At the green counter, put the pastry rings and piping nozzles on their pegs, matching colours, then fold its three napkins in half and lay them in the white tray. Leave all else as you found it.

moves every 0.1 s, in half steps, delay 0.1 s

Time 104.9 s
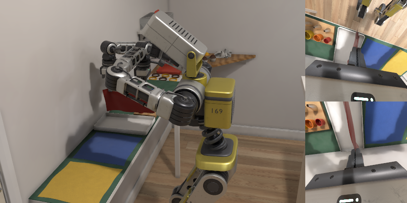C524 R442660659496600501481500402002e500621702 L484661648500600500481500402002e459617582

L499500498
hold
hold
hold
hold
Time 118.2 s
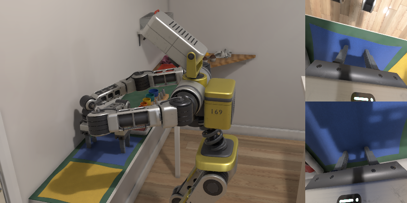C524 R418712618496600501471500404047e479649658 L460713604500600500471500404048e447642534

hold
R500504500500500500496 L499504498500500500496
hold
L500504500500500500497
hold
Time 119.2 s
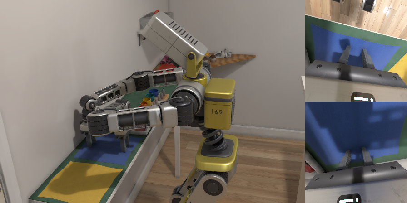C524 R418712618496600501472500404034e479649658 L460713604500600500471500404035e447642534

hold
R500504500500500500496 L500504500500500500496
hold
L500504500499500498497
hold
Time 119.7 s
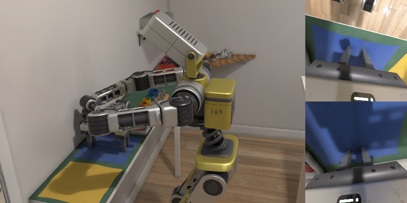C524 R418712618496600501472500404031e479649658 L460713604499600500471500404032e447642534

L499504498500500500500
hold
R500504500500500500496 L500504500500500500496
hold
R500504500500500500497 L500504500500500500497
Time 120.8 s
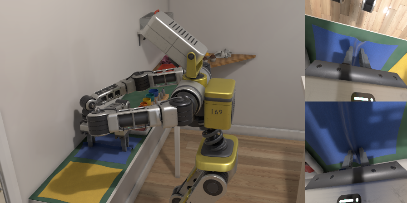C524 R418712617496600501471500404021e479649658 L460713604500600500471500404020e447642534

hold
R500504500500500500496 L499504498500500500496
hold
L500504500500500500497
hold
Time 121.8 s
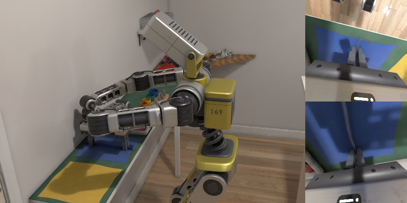C524 R419712617496600501471500404007e479649658 L460713604500600500471500404007e447642534

hold
R500504500500500500497 L500504500500500500497
hold
L499504498500500500497
hold
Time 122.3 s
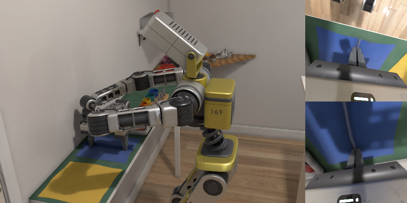C524 R419712618496600501471500404002e479649658 L460713604500600500471500404002e447642534

hold
L499504498500500500506
hold
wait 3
R500492500 L499492498
R500478500 L499480498
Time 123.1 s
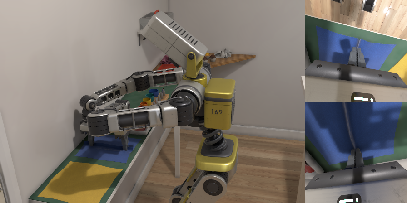C524 R419712618496600501471500404002e479649658 L460713604500600500471500404002e447642534

R500466500 L500466500
R500462500 L500460500
R498460501 L498460501
R501460502 L500462500
R500460500 L501460502e501472502
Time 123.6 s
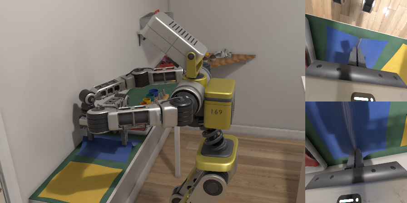C524 R418704617496600501471500404002e479645659 L460704603500600500471500404002e447638533

R500460500 L500460500
R500462500 L500462500
R500462500 L500462500
R498460501 L500460500
R500460500 L500460500
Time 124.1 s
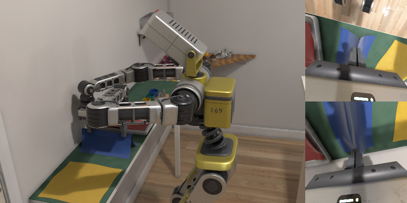C524 R419693617496600501471500404002e479638660 L460693604500600500471500404002e447632533

R500462500 L500462500
R501460502 L500462500
R501462502 L500462500
R501462504 L501460504
R502462508 L503462510
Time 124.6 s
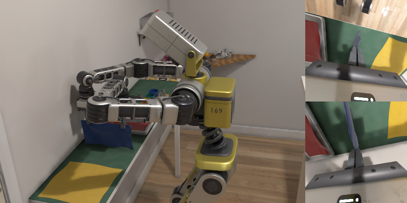C524 R419682618496600501471500404002e479633659 L460683603500600500471500404002e448627532

R503464516 L505466515
R507470527502500499500 L508470527
R510478537504500499500 L510476537504500499500
R512486544504500499500 L513486546e499486538
R515494546504500499500 L514494550504500499500
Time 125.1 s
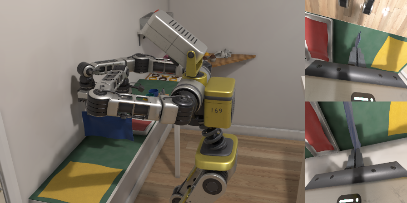C524 R420674623496600502471501404002e480628664 L462674609500600501471501404002e448623538

R516498550504500499500 L514498552504500499500
R514498550506500498500 L517498553506500498500
R514500550 L516500551506500498500
R514500550504500499500 L514500552
R514500552504500499500 L514498552504500499500
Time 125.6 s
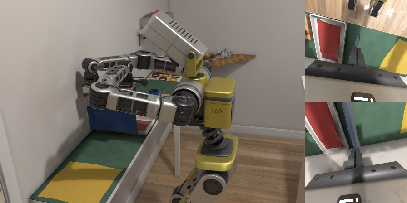C524 R424673636497600506471505404002e483628676 L466673623502600505471505404002e448621550

R514498550504500499500 L514498552504500499500
R514498550503500497500 L514500552506500498500
R514500550505500496500 L514500552
R514500550 L514498552504500501500
R514500550504500499500 L516498551506500500500e513494542
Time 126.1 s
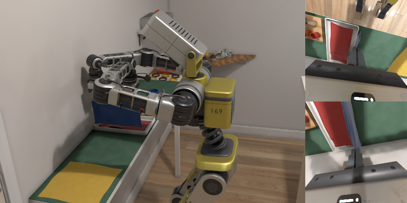C524 R428672650499600510471509405002e487627686 L470673637503600508472509405002e450622563

R514500550504502499500 L516500550
R513502548506502498500 L513502548506500498500
R513502546506500500500 L513504546506500498500
R512504544508500499500 L513504546508500498500
R513506542508500498500 L514504544508500498500
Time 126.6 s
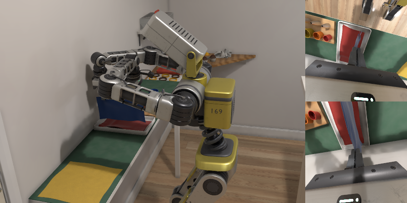C524 R432673662500599513471513405002e492628694 L473673650504599512472513405002e453622574

R513506542507500496500 L513506542508500498500
R512506544508500498500 L512506544508500498500
R512506544508500498500 L512506544508500498500
R513506542508500498500 L513506542508500499500
R513506540508500498500 L512506538508500499500
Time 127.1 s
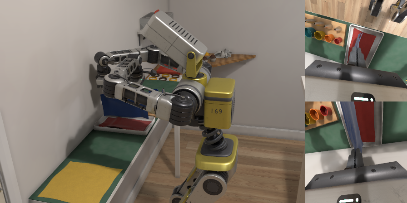C524 R435674675502598521471520406002e497628700 L477674663506598519472520406002e457625583

R508504533 L508506533506500498500
R505504523504500499500 L507504523504500499500e509500514
R504502511 L504502513e506494506
L501500504502500499500
R500500500
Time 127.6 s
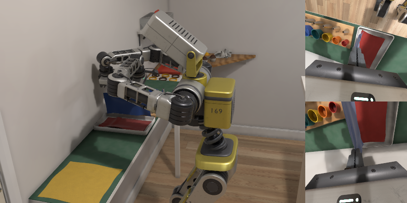C524 R438675683504597525472525407002e499628703 L480676671507597523472524407002e459626587

hold
hold
hold
hold
hold
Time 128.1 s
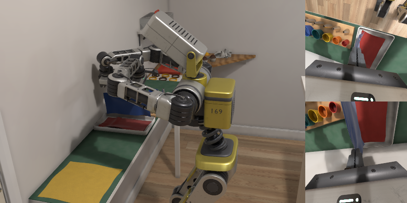C524 R438675683504597525472525407002e499628703 L480675671507597524472525407002e459626587

hold
hold
hold
hold
R501508502 L501508502
R501518504 L501518504502500499500
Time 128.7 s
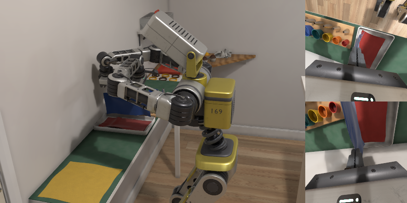C524 R438676683504597525472525407002e499628703 L480676671507597524472525407002e459626587

R501522504502502499500 L501522504
R501520504 L501522502502500499500
R501520502502500499500 L501520502
R501522502502500499500 L501520502502500499500
R498520494504500499500 L501520496504500499500
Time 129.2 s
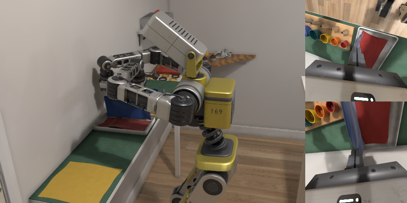C524 R438681684504596526471526408002e499630703 L480681671507596525472526408002e459629587

R496516489506500500500 L498518488506500498500
R496514487506500500500 L495514485506500498500
R495514485506500498500 L495512485506500498500
R495512485506500498500 L496512487506500498500
R495512485 L495512485504500499500
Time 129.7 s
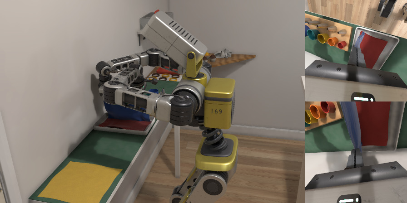C524 R437686681505595531471531409002e497632701 L479686668509595530473531409002e455632583

R495512485504500499500 L495512485504500499500
R495512485506500498500 L495512485506500498500
R495512485506500498500 L495514485506500498500
R496514487506500498500 L497514484506500498500
R496514487506500498500 L498514486506500498500
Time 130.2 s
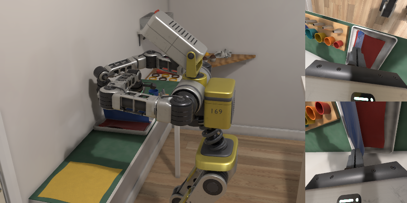C524 R436689677507593535472536411002e493634696 L478689664510593535473536411002e452635577

R496514487506500498500 L496514487506500498500
R497514484506500498500 L496514487506500498500
R496514487506500500500 L496514487506500498500
R496514489506500500500 L496514487504500499500
R496512489504500499500 L498512488504500499500
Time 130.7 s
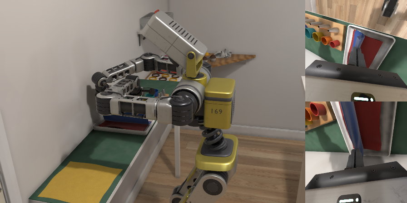C524 R435693673508591541472541413002e490635692 L477693660512591540474541413002e450638570

hold
R499502498 L499502498
hold
hold
R498506494504500499500 L498506494504500499500e498496492
R496512489506500498500e496504489 L496512489506500498500e494504481
